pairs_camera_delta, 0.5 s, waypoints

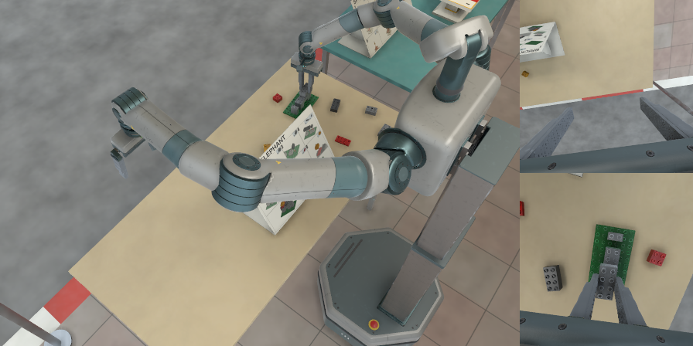R 203 -375 2102, 5 55 84, -85 -41 33, 31. L -330 -45 1336, -12 42 90, -63 67 -40, 128. Base. Camera 1658, -4 -54 -84

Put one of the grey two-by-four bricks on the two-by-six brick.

R: position x=-2 y=+3 z=+13 rotation rx=+0.5 ry=+0.2 rz=+0.7 grip=-10 | L: position x=+0 y=+0 z=+0 | base forward=+0 left=+0 turn_left=+0.0
